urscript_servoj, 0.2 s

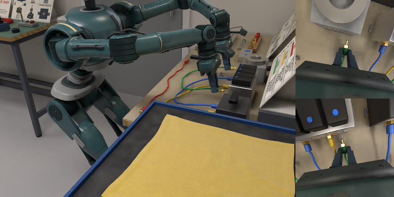R joints 101 14 -98 72 -91 80 -121, 582 -43 48, 26 0 -97, 0 -100 0, 16. L joints 110 32 -110 83 97 -73 50, 580 174 50, 25 0 -97, 1 -100 0, 16. Torso joints 272. Base. Camera 798 -1014 547, -40 78 -48, 90 44 -4
servoj([1.7677, 0.2435, -1.7146, 1.2591, -1.5801, 1.4027, -2.1201]) # right
rq_move(219) # right
servoj([1.9154, 0.5595, -1.9282, 1.4465, 1.6863, -1.2742, 0.8660]) # left
rq_move(219) # left
set_torso([0.272])
set_base([0.000, 0.000, 0.0000])

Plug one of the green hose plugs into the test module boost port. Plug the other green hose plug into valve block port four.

servoj([1.7688, 0.2464, -1.7124, 1.2456, -1.5770, 1.4054, -2.1353]) # right
rq_move(255) # right
servoj([1.9107, 0.5593, -1.9262, 1.4284, 1.6877, -1.2757, 0.8503]) # left
rq_move(254) # left
